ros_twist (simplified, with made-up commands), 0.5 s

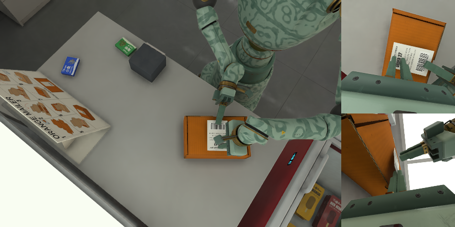R 494 250 95, 75 64 -15, 8 14 99, 0. L 538 326 108, 23 -15 -96, -56 -83 0, 12. Base. Camera 794 365 970, -18 -26 -95, -84 54 1

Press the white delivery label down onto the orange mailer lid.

right_twist: {linear: {x: 0.001, y: -0.001, z: 0.001}, angular: {x: 0.00, y: 0.00, z: 0.00}}
right_gripper: {position: 0.000}
left_twist: {linear: {x: -0.001, y: 0.000, z: -0.040}, angular: {x: 0.00, y: 0.01, z: 0.01}}
left_gripper: {position: 0.012}
cmd_vel: {linear: {x: 0.000, y: 0.000}, angular: {z: 0.000}}
